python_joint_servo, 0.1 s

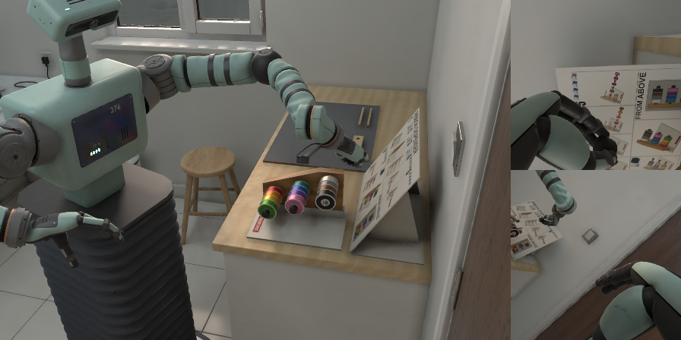R joints 9 138 -30 127 -112 -39 -122, 398 -308 338, 35 36 -86, 61 61 50, 81, tips 13 -10 103, 18 89 104, 3 90 105. L joints 91 51 -85 76 90 -115 77, 601 317 264, -27 66 -70, -96 -21 17, 14, tips 13 -24 104, 18 -49 106, 3 -50 105. Torso joints 291. Base. Camera 1024 -685 875, -50 70 -51, 83 56 -5
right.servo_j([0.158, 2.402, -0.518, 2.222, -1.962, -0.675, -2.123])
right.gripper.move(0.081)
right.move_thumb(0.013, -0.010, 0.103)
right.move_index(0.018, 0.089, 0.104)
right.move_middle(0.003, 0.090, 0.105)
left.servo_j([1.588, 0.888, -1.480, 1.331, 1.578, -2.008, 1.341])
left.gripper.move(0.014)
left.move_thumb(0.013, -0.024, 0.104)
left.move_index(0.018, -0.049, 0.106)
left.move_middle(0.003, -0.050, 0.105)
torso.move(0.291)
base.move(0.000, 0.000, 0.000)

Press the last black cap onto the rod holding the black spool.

right.servo_j([0.154, 2.404, -0.500, 2.230, -1.959, -0.656, -2.129])
left.servo_j([1.581, 0.896, -1.477, 1.329, 1.568, -1.992, 1.328])
left.gripper.move(0.001)
left.move_thumb(0.014, -0.037, 0.100)
left.move_index(0.017, -0.039, 0.102)
left.move_middle(0.004, -0.045, 0.103)
base.move(0.001, -0.008, -0.019)
